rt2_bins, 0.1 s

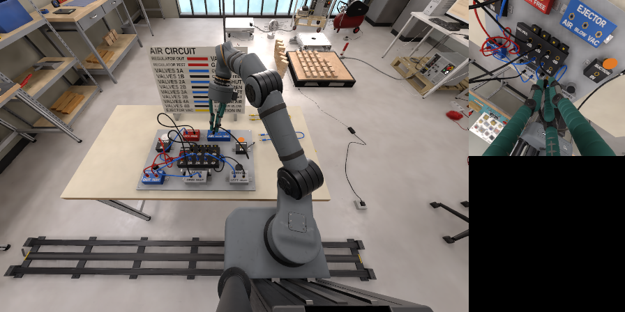R 521 260 209, -37 21 -91, 87 -27 -41, 15. Base. Head 0 57. Camera 9 169 759, 54 0 -84, 0 -100 0

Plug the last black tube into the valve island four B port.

0 128 131 118 124 130 126 254 128 128 128 128 128
